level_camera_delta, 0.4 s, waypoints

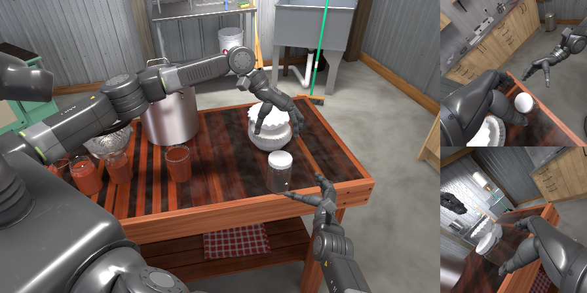R 203 637 580, -51 21 83, 85 -1 53, 96, tips 15 -13 123, 21 106 124, 4 106 125, -13 107 121, -28 104 102. L 129 496 656, -2 99 -12, -99 0 17, 92, tips 16 7 124, 21 -100 126, 4 -100 125, -13 -101 122, -27 -97 106. Camera 736, -4 64 77, 100 6 0

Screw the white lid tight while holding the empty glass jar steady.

done
